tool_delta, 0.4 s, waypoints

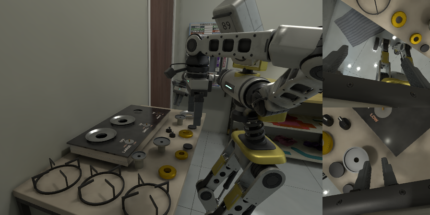R 116 383 1223, -33 90 -28, -66 -1 75, 23. L 107 201 535, 0 100 0, 2 0 100, 110. Base. Camera 517, 1 32 95, 100 -2 0

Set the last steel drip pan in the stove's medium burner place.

R351506487508491484500 B500500500
